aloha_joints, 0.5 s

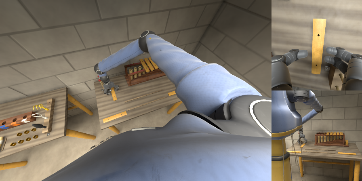R joints 79 4 -118 81 -64 -8 74, 705 85 38, 1 -8 -100, -8 99 -8, 50, tips 0 -37 160, 15 35 161, -15 35 162. Torso joints 909. Base. Head -16 58. Camera 125 -22 929, 50 -14 -85, -28 -96 0
[1.385, 0.078, -2.060, 1.421, -1.125, -0.140, 1.292, 0.33, 0.000, -0.037, 0.160, 0.015, 0.035, 0.161, -0.015, 0.035, 0.162, 0.909, 0.000, 0.000, 0.000, -0.279, 1.018]

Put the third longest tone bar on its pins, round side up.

[1.374, 0.076, -2.063, 1.412, -1.116, -0.147, 1.285, 0.32, 0.000, -0.035, 0.160, 0.015, 0.034, 0.161, -0.015, 0.035, 0.162, 0.909, 0.000, 0.000, 0.000, -0.279, 1.017]
